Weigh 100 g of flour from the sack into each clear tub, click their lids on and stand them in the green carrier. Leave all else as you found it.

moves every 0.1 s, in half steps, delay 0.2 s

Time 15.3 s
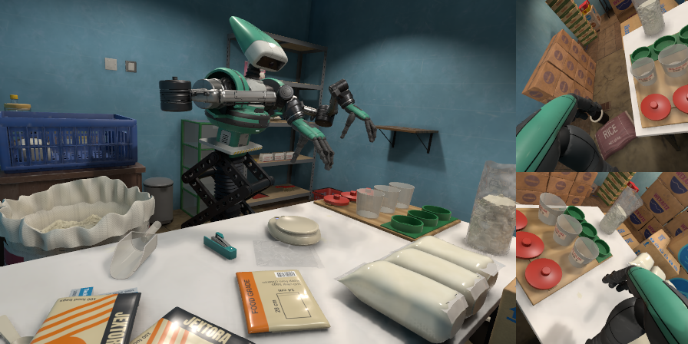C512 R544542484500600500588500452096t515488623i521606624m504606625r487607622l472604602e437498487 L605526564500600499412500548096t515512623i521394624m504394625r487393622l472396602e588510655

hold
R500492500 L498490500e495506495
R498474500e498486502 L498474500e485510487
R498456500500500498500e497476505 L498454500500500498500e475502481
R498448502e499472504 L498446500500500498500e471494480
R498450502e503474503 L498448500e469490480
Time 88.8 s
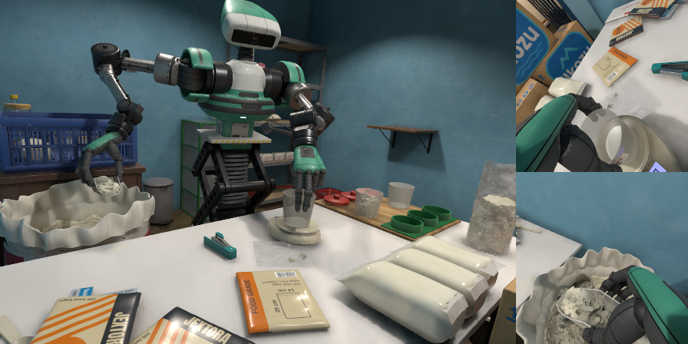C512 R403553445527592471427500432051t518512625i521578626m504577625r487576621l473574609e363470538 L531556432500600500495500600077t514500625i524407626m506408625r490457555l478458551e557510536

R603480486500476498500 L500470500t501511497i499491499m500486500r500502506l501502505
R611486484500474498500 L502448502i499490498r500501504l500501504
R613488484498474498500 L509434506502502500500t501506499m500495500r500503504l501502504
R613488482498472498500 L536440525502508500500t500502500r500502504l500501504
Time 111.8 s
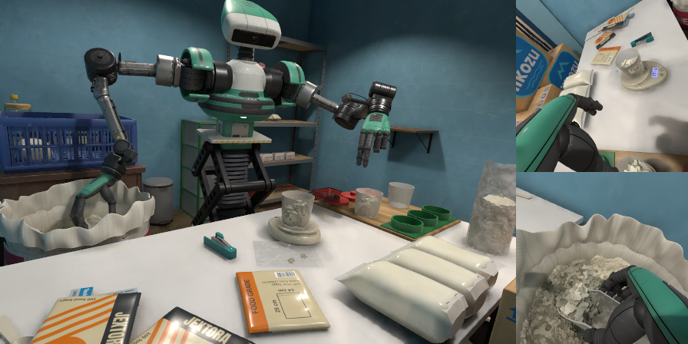C512 R398583442525593472427500432051t516512625i521578626m504577626r487576622l473575609e368479516 L581533468500600500540500592096t515512623i524394624m506394626r490460566l479461560e594505570

hold
R500498498
hold
hold
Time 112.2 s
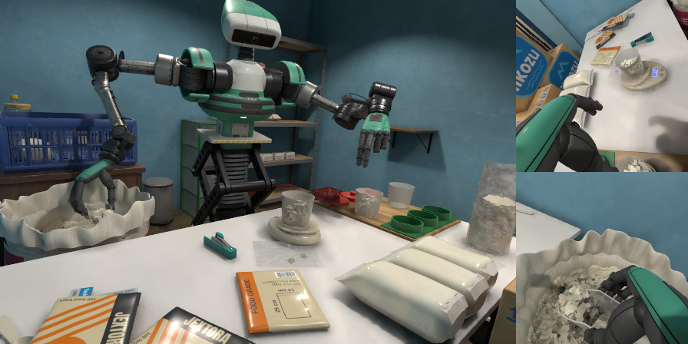C512 R397574442526592472427500432051t516512625i521578626m504577626r487576622l473575609e365475525 L581533468500600500540500592096t515512623i524394624m506394626r490460566l479461560e594505570

R498500502
hold
hold
hold
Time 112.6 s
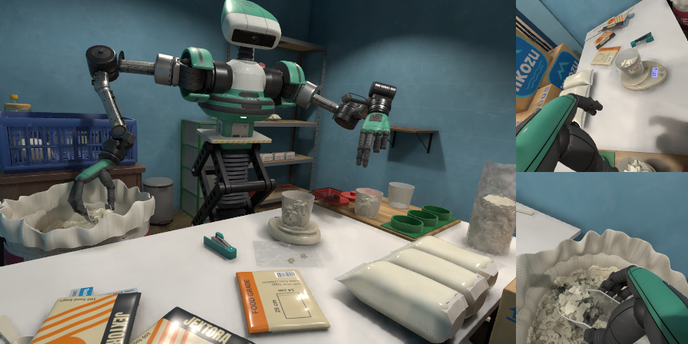C512 R397574442526592472427500432051t516512625i521578626m504577626r487576622l473575609e365475525 L581533468500600500540500592096t515512623i524394624m506394626r490460566l479461560e594505570

hold
R476500530
R459500550
R485498517
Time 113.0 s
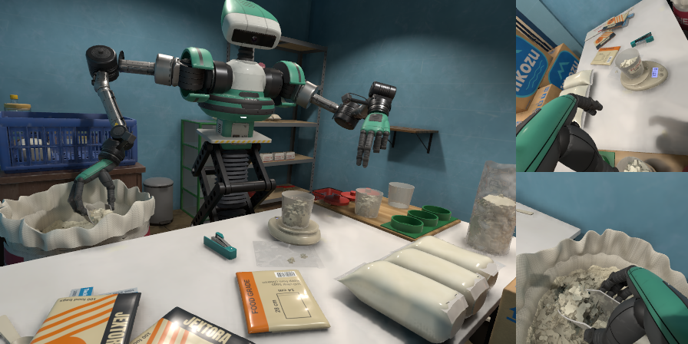C512 R397574443526592472427500432051t516512625i521578626m504577626r487576622l473575609e365475525 L581533468500600500540500592096t515512623i524394624m506394626r490460566l479461560e594505570

R530494467
R536484458
R518468480
R502436498498502500500
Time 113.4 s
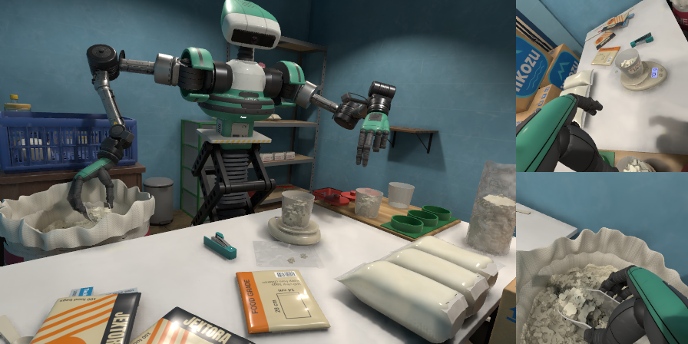C512 R397574443527592471427500431051t516512625i521578626m504577626r487576622l473575609e364474528 L581532469500600500540500592096t515512623i524394624m506394626r490460566l479461560e594505570

R501408504
R511400502498498498500t504557477r501493499e493476555
R526410498498494498500
R549430491498488498500
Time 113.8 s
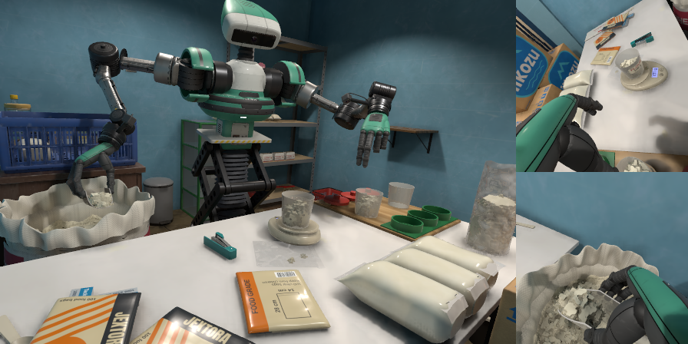C512 R397560443526592470426499432051t516512625i521578626m504577626r487576622l473575609e364471532 L581533468500600500540500592096t515512623i524394624m506394626r490460566l479461560e594505570

R571450489498484498500
R591468487500478498500
R603480486500476498500
R612486486500474500500
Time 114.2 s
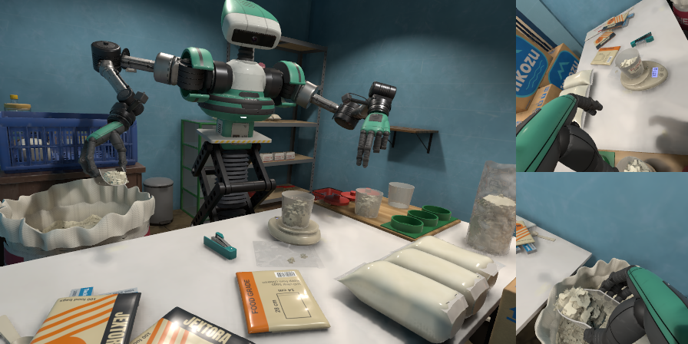C512 R411546441530591472434499425051t516512625i521578626m504577626r488576622l473575609e364469534 L581533468500600500540500592096t515512623i524394624m506394626r490460566l479461560e594505570

R614488486498474498500
R615488484498472498500
R613488482500472498500
R612488480500470498500
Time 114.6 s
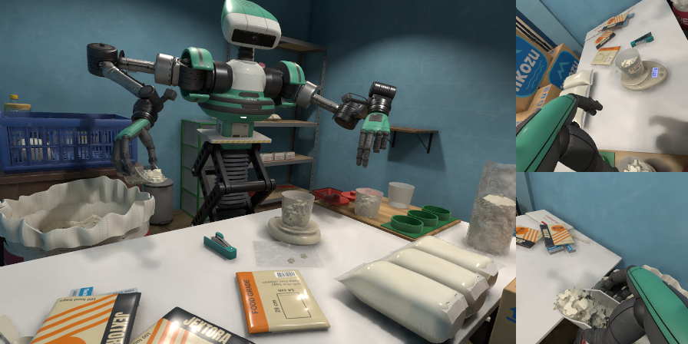C512 R432544439535591477447499415051t516512625i521578626m504577626r488576622l473575609e365472524 L581533468500600500540500592096t515512623i524394624m506394626r490460566l479461560e594505570

R610488480500468498500
R612488478498464498500
R611488474498464498500
R611488474500462498500
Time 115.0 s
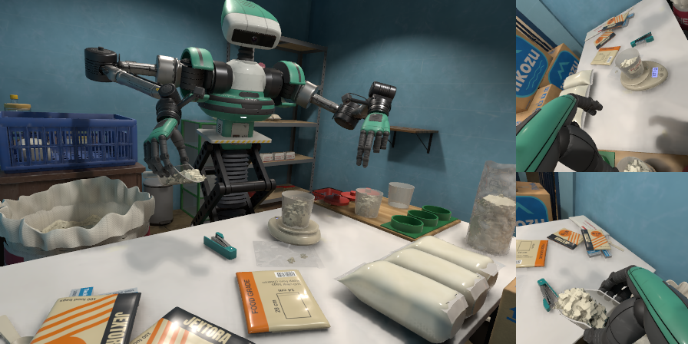C512 R458542435540591487471499404051t516512625i521578626m504577626r488576622l473575609e373479506 L581533468500600500540500592096t515512623i524394624m506394626r490460566l479461560e594505570

R611486472500460498500
R609488473500460498500
R611488472500460498500e564512437
R611488472498462498500
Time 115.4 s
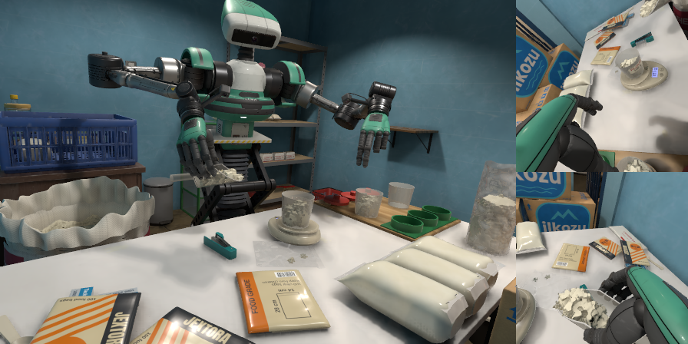C512 R478540430543590497495499400051t516512625i521578626m504577626r488576622l473575609e381483496 L581533468500600500540500592096t515512623i524394624m506394626r490460566l479461560e594505570

R609488473498462500500
R597500477497468507500
R582510480496474511500
R559516487497482513500
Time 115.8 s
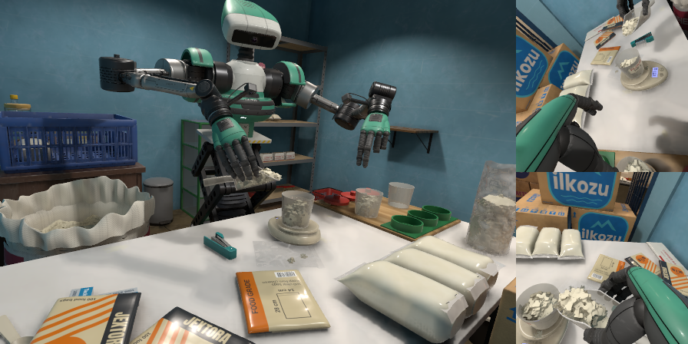C512 R501538425542590509522499403051t516512625i521578626m504577626r488576622l473575609e396485483 L581533468500600500540500592096t515512623i524394624m506394626r490460566l479461560e595506570

R537512492496490511500
R516506497
R504502499498500502500
hold
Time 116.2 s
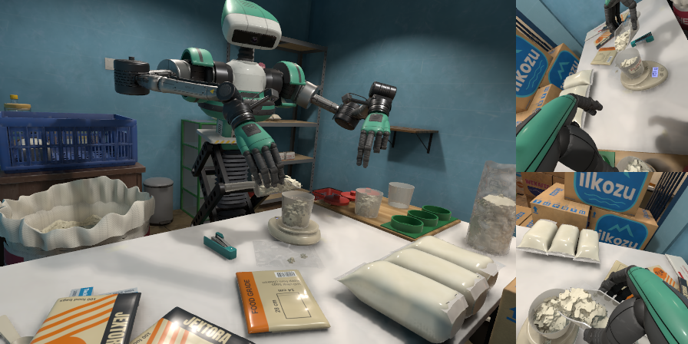C512 R512541423533594511534499406051t516512625i521578626m504577626r488576622l473575609e409487477 L582533468500600500540500592096t515512623i524394624m506394626r490460566l479461560e595506570

hold
hold
hold
R498496502497500505500
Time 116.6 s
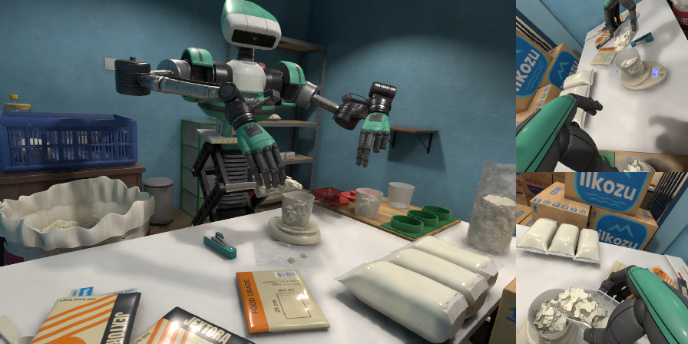C512 R512541423532594511533499406051t516512625i521578626m504577626r488576622l473575609e410487476 L581533468500600500540500592096t515512623i524394624m506394626r490460566l479461560e595506570

R499492506496500511500
R501486512494500522500
R499484513492500528500
R490484510491498526500
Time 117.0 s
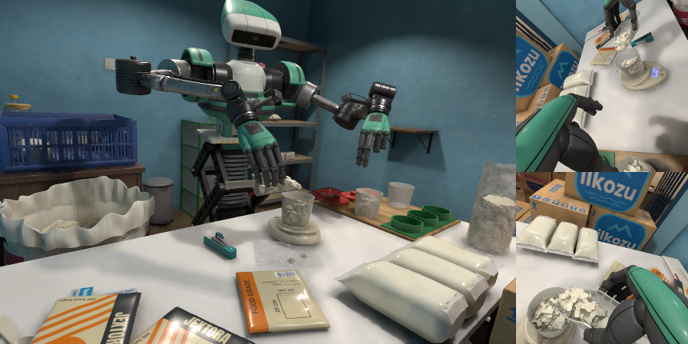C512 R511540424525596508533499406051t516512625i521578626m504577626r488576622l473575609e411486476 L581533468500600500540500592096t515512623i524394624m506394626r490460566l479461560e595506570

R487492505494498520500
R521502512498500511500e527492492
R553508517e550494485
R518500506
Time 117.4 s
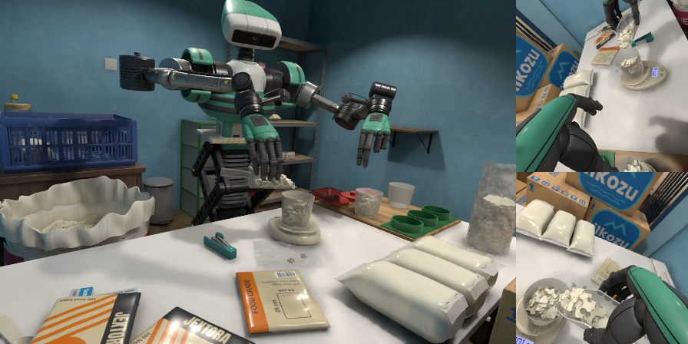C512 R509538425512599504534500406051t517512625i521578626m504577626r488576622l473575609e413484475 L581533468500600500540500592096t515512623i524394624m506394626r490460566l479461560e595506570

R461492488
R456488487
R492494500
R511498506
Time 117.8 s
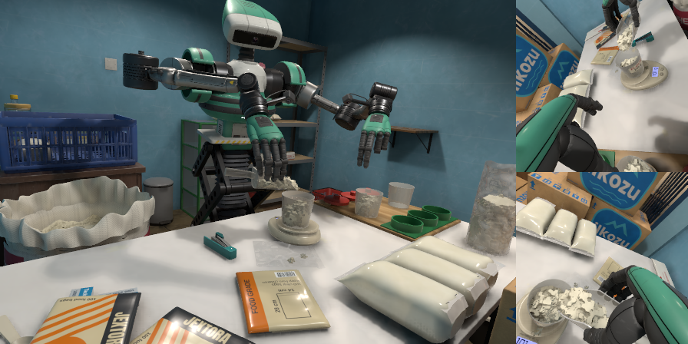C512 R510538425511599504534500406051t517512625i521578626m504577626r488576622l473575609e416483474 L582533468500600500540500592096t515512623i524394624m506394626r490460566l479461560e595506570

hold
hold
hold
hold
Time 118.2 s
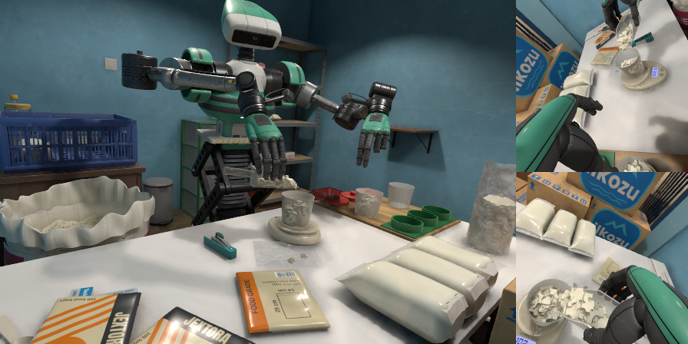C512 R511538426511599504534500406051t517512625i521578626m504577626r488576622l473575609e415483474 L582533468500600500540500592096t515512623i524394624m506394626r490460566l479461560e594506570

hold
R504498501497500507500
R507496503496500511500
R500492500495500515500
